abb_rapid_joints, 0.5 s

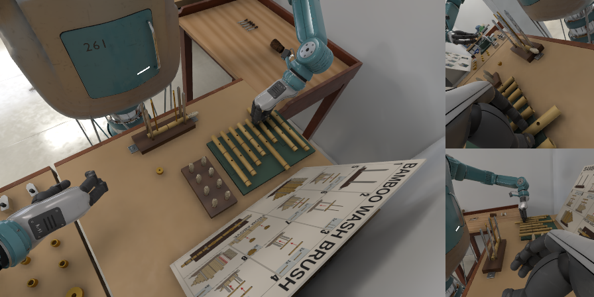R joints 97 59 -109 94 151 -71 -40, 375 -204 133, -71 27 -65, 35 94 0, 28, tips 15 26 124, 24 68 126, 6 68 125. L joints 63 70 -73 105 111 -60 -72, 401 275 27, 0 -2 -100, 7 100 -2, 1, tips 15 -35 124, 16 -58 125, 6 -44 71. Torso joints 263. Base. Camera 678 -138 586, -39 39 -84, 60 79 9
T_ROB_R: MoveAbsJ [97.3,58.9,-108.7,93.5,150.7,-71.1,-40.1], vmax, fine, tool0;
T_ROB_R: g_MoveTo 27.5;
T_ROB_R: Set_thumb [15.1,25.5,124.0];
T_ROB_R: Set_index [23.9,68.0,125.5];
T_ROB_R: Set_middle [6.0,68.0,125.1];
T_ROB_L: MoveAbsJ [63.1,70.1,-72.6,105.5,110.7,-60.4,-72.5], vmax, fine, tool0;
T_ROB_L: g_MoveTo 1.0;
T_ROB_L: Set_thumb [15.3,-35.0,124.1];
T_ROB_L: Set_index [16.2,-58.1,125.0];
T_ROB_L: Set_middle [6.2,-43.9,70.7];
Set_torso [262.7];
Set_base [0.0,0.0,0.0];

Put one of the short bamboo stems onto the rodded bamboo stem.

T_ROB_R: Set_thumb [15.1,25.6,124.0];
T_ROB_R: Set_index [23.8,67.6,125.5];
T_ROB_R: Set_middle [5.9,67.7,125.1];
T_ROB_L: MoveAbsJ [61.6,72.9,-72.6,109.1,110.7,-58.9,-72.1], vmax, fine, tool0;
T_ROB_L: g_MoveTo 3.4;
T_ROB_L: Set_thumb [15.3,-32.9,124.3];
T_ROB_L: Set_index [16.2,-59.4,125.1];
T_ROB_L: Set_middle [6.2,-43.9,71.7];
Set_base [0.0,-0.1,0.0];
